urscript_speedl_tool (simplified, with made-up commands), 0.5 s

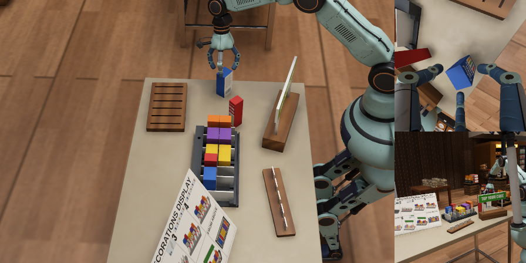R 71 1266 1426, 3 96 -29, 18 28 94, 74, tips 0 -45 146, 39 23 146, -39 23 147. Base. Camera 1389, -2 75 66, 100 2 0

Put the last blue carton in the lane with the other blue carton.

speedl(in_tool([0.002, 0.015, 0.045, 0.01, 0.01, -0.02]), a=5)
rq_move(122)
set_thumb([0.000, 0.000, 0.000])
set_index([0.000, 0.000, 0.000])
set_middle([0.000, 0.000, 0.000])
set_base([0.000, 0.000, 0.000])
